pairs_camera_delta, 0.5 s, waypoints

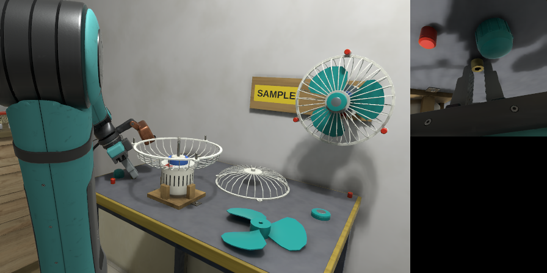R -237 122 918, 46 82 34, -31 -21 93, 17. Camera 1185, 6 -98 -20

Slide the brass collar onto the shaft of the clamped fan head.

position x=+40 y=-136 z=-53 rotation rx=+0.9 ry=-14.5 rz=-2.7 grip=-17
